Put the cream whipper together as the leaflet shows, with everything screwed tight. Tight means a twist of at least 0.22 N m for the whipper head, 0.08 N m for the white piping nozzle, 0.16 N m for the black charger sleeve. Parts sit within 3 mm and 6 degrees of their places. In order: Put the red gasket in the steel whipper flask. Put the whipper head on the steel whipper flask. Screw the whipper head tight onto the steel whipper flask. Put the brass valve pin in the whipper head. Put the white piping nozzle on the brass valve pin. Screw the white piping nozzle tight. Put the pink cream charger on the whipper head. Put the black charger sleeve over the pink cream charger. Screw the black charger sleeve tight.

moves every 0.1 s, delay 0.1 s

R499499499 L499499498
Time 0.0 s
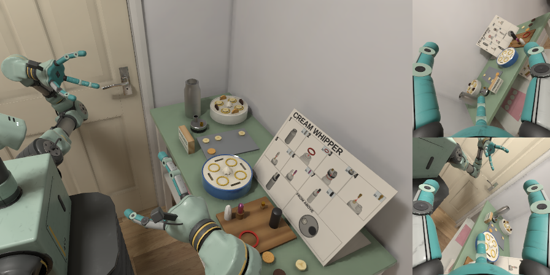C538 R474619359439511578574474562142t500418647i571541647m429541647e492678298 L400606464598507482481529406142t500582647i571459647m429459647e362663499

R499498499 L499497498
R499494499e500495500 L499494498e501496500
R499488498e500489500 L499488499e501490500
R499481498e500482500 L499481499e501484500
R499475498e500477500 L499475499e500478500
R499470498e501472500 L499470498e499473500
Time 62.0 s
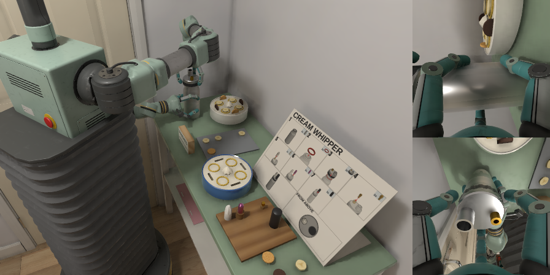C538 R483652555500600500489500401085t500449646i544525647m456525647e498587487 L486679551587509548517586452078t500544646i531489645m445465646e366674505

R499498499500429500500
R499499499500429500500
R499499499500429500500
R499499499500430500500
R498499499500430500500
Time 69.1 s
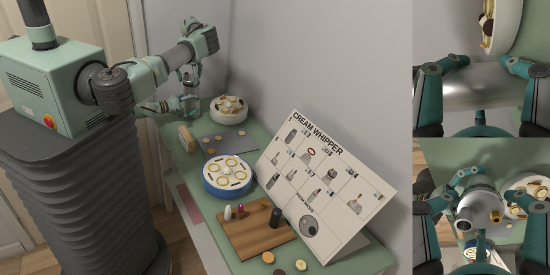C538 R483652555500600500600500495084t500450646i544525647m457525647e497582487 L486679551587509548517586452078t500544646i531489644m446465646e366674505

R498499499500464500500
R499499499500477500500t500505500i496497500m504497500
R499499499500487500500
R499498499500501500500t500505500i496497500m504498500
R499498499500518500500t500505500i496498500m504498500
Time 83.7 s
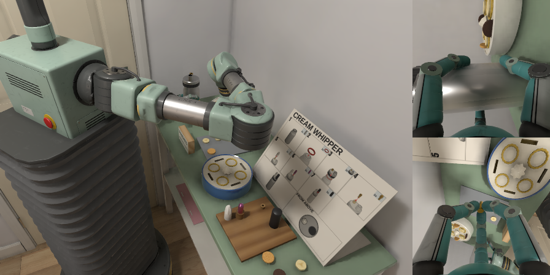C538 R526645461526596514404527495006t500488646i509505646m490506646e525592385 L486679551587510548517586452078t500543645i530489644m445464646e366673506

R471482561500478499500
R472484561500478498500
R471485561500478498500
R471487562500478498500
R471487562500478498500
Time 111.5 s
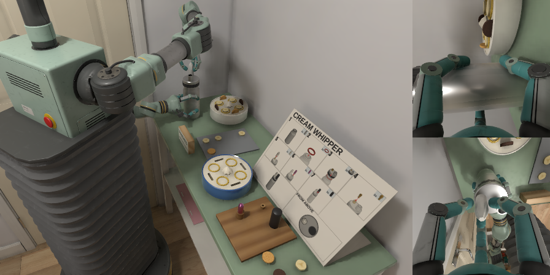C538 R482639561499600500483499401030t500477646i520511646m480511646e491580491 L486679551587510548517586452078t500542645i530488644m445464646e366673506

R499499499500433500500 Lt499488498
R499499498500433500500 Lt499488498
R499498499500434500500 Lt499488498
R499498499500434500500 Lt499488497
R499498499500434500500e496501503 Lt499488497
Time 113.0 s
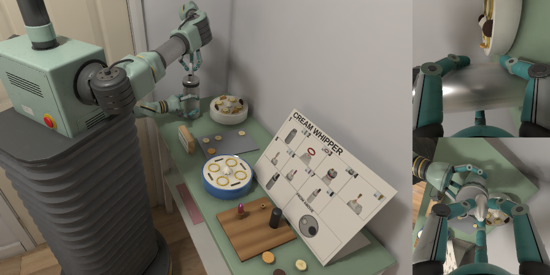C538 R483639561500600500588500547023t500481646i517510646m483510646e490576491 L486679551587510548517586452078t500542645i530488644m445464646e366673506

R499499499500543500500t500505498i494497497m506496497 Lt499488497
R499499499500556500500t500510495i488493494m512492493 Lt499488497
R499499499500563500500 Lt499488497
R499498499500566499500t500511495i488493494m513492493 Lt499488498
R499498499500567499500t500512494i487492492m515491491 Lt499488498
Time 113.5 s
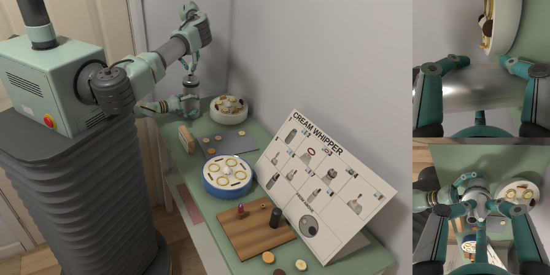C538 R483639561500600499598500481018t500483646i514508645m485509646e490576491 L486679551587510548517586452078t500542645i530488644m445464646e366673506

R498498499500567499500t500514493i485491491m517490490e498509502 Lt499488498
R499498499501567500500t500515492i483490489m518488488 Lt499488497
R499498498501567500500 Lt499488497
R499498498500567500500 Lt499488497
R498498499500567500500 Lt499488498
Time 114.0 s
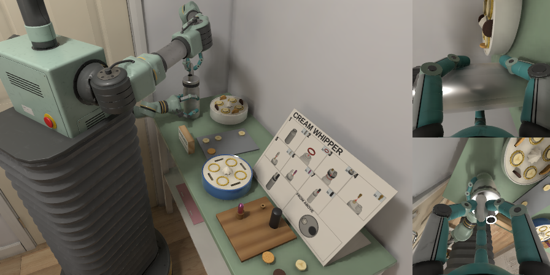C538 R483640561500600500540500408017t500483645i514508645m486509645e491579491 L486679551587510548517586452078t500542645i530488644m445464646e366673506

R498498499500567500500 Lt499488498
R498498499500567499500
R499498499500566499500
R499498499500566500500 Lt499488497
R499498499500567500500 Lt499488497
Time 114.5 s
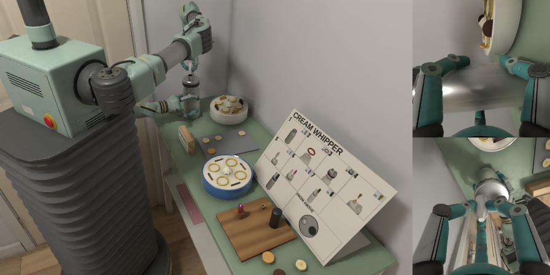C538 R483640561500600500447500415017t500483645i514508645m486509645e492581491 L486679551587510548517586452078t500542645i530488644m445464646e366673506

R499498499500567500500 Lt499488497
R499498499500567500500e497511503 Lt499488498
R499498499500567500500 Lt499488498
R499498499500567500500 Lt499488498
R499498499500567499500
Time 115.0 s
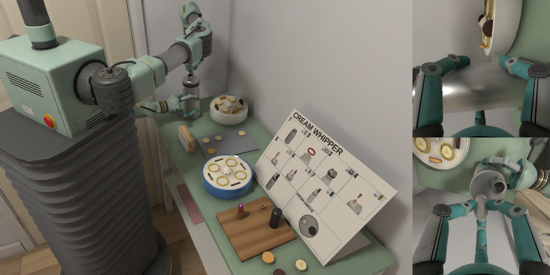C538 R483640561499600500400499495017t500483645i514508645m486509645e492584491 L486679551587510548517586452078t500542645i530488644m445464646e366673506

R498498499500567499500 Lt499488497
R499498499500566499500 Lt499488497
R499498499500560500500 Lt499488497
R499498499500552500500 Lt499488498
R499498499500539500500i484489490m517488489 Lt499488498
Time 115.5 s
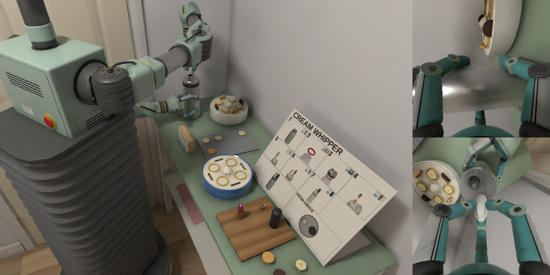C538 R482640561500600500436500577017t500483645i514508645m486509645e492587491 L486679551587510548517586452078t500542645i530488644m445464646e366673506

R499498499500528500500t500511495i488492493m513491492 Lt499488498
R499498499500517500500t500504498i496497498m505497498
R499498499500509500500t500499500i500501500m499501500 Lt499488497
Rt500498500i501502500m498501500 Lt499488497
Rt500498500i502502500m497501500 Lt499488497
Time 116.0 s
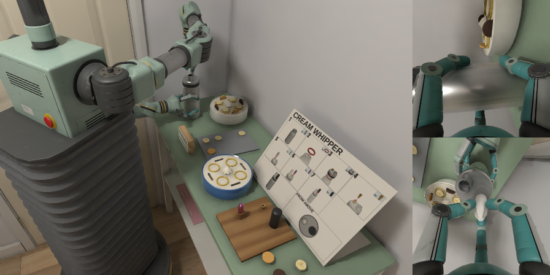C538 R483640561500600500465500594020t500481646i516508645m485509646e491588492 L486679551587510548516586452078t500542645i530488644m445464646e366673506

R499499498m498501500 Lt499488498
Lt499488498
Rt500499500m499501500 Lt499488498
Rt500498500i502501500m498501500 Lt499488497
R499499499500494500500i502501501m498501501 Lt499488497
R499498499500481500500t500498501i502502501m498501501 Lt499488497
R499498499501465500500i502501501m498501501 Lt499488498
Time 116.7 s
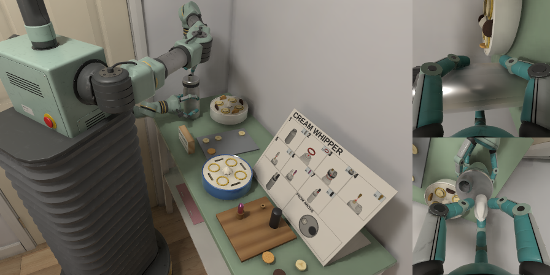C538 R483640561500600500463500593027t500478646i519511646m481511646e491589492 L486679551587510548517586452078t500542645i530488644m445464646e366673506

R498498498501450500500 Lt499488498
R499499498500440500500 Lt499488498
R499498498500435500500e497495502 Lt499488497
R499498499500434500500 Lt499488497
R499499499500434500500 Lt499488497
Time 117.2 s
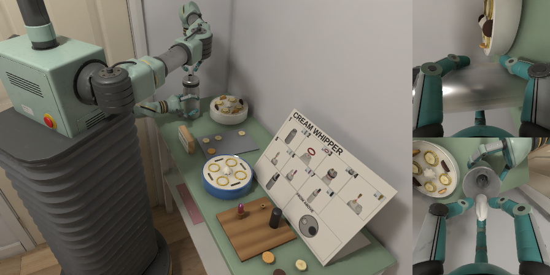C538 R483639561500600500409500542030t500477647i520511646m480512647e492586491 L486679551587510548517586452078t500542645i530488644m445464646e366673506

R499499499500433500500 Lt499488498
R499498499500433500500 Lt499488498
R499498498500433500500 Lt499488498
R499498498500433500500 Lt499488497
R499499498500433500500 Lt499488497
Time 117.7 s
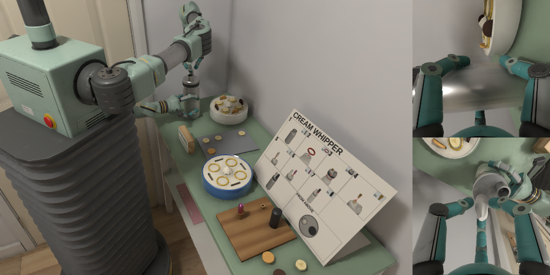C538 R483640561500600500414500449030t500477647i520511646m480512647e492583491 L486679551587510548517586452078t500542645i530488644m445464646e366673506

R499499499501433500500 Lt499488497
R499499499500434500500 Lt499488498
R499498499500434500500 Lt499488498
R499498498500434500500 Lt499488498
R499498499500433500500 Lt499488497
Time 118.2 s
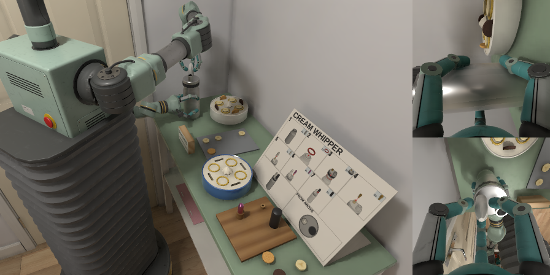C538 R483639561500600500493500400030t500477647i520511646m480512647e491580491 L486679551587510548517586452078t500542645i530488644m445464646e366673506

R499499498500433500500e497500502 Lt499488497
R499499499500433500500 Lt499488497
R499499498500433500500 Lt499488498
R499499498500433500500 Lt499488498
R498498498500433501500 Lt499488498
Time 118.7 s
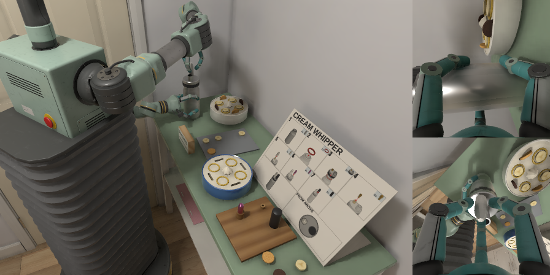C538 R483640561500600500578500438030t500477647i520511646m480512647e491578491 L486679551587510548517586452078t500542645i530488644m445464646e366673506

R499498499500433500500 Lt499488497
R499498499500437500500 Lt499488497
R499499499500443500500 Lt499488497
R499499498500454500500 Lt499488498
R499499498500467500500 Lt499488498
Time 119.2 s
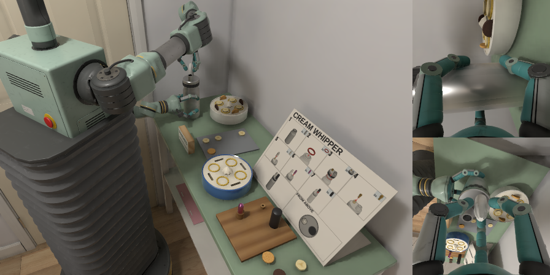C538 R483640561500600500597500523030t500477647i520511646m480512647e490576491 L486679551587510548517586452078t500542645i530488644m445464646e366673506

R499498498500479500500t500506500i496498500m504497500 Lt499488498
R499498499500488500500 Lt499488497
R499499499500501500500t500506500i496498500m504497500 Lt499488497
R499499499500516500500t500502499i499500499m501499499 Lt499488497
R499499498500534500500t500506497i494497497m507496497 Lt499488497
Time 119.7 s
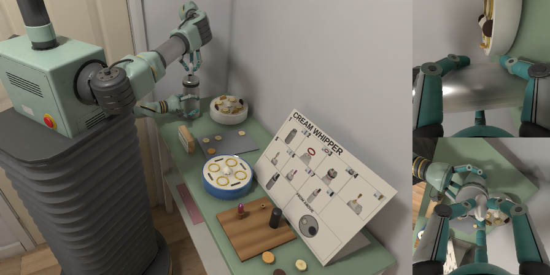C538 R482639561500600500589500545021t500482647i516509646m483509647e490575491 L486679551587510548517586452078t500542645i530488644m445464646e366673506

R499499499500550500500t500512494i487492493m514492492 Lt499488498
R499499499500560500500t500517491i482489489m519489488 Lt499488498
R499499499500565500500i482490489e498509503 Lt499488498
R499498499500567500500 Lt499488497
R499498499500567499500 Lt499488497
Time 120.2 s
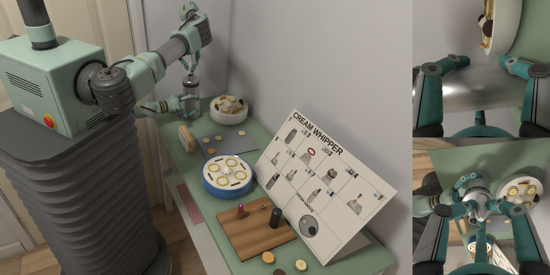C538 R482640561500600500596500472017t500484646i514508645m486508645e490576491 L486679551587510548517586452078t500542645i530488644m445464646e366673506

R499498499500567499500 Lt499488497
R499498499500567499500i483489489 Lt499488498
R499498498500567500500 Lt499488498
R499498498501567500500 Lt499488498
R499498499501567500500 Lt499488497
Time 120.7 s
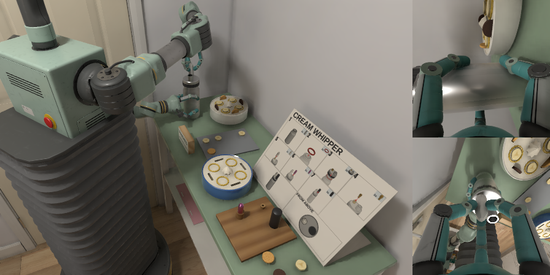C538 R483640561499600499531500405017t500484646i514508645m486508645e491579491 L486679551587510548517586452078t500542645i530488644m445464646e366673507

R499498499500567499500e497510504 Lt499488497
R499498499500567500500 Lt499488497
R499499499500567500500 Lt499488498
R499498499500566500500 Lt499488498
R499498499500566500500 Lt499488498
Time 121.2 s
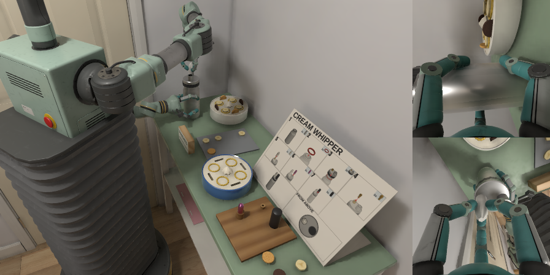C538 R483640561499600500439500421017t500484646i514508645m486509645e492582491 L486679551587510548517586452078t500542645i530488644m445464646e366673506

R499498499500567500500 Lt499488497
R499498499500567499500 Lt499488497
R499498499500567499500m517488489 Lt499488497
R498499498500567500500 Lt499488498
R498499499500567500500 Lt499488498
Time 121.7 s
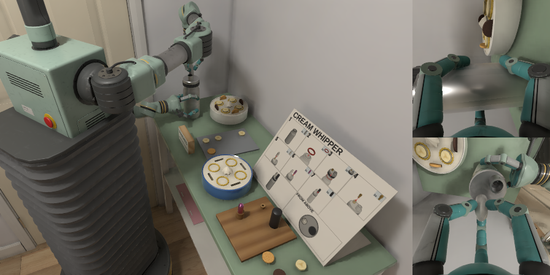C538 R483640561500600500400500505017t500484646i514508645m486508645e492584491 L486679551587510548517586452078t500542645i530488644m445464646e366673506

R499498499500567500500 Lt499488498
R499498499500563500500e495511505 Lt499488497
R499498499500557500500 Lt499488497
R499499499500546500500 Lt499488497
R499498499500534500500 Lt499488498
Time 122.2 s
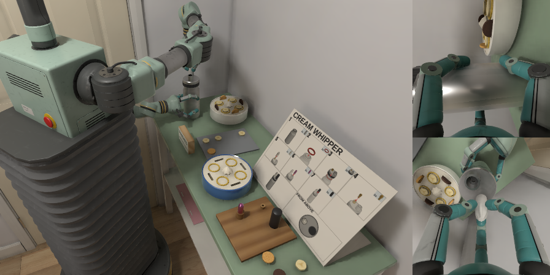C538 R483640561500600500442500582017t500484646i514508645m486508645e492588491 L486679551587510547516586452078t500542645i530488644m445464646e366673506

R499498498500521500500t500508496i491494495m509494495 Lt499488498
R499498499500512500500t500501500i499500500m501500500 Lt499488498
R499498499500506500500t500499500i501501500m499501500 Lt499488497
Rt500498500i502502500m498501500 Lt499488497
Rt500497500i502502500m497501500 Lt499488497
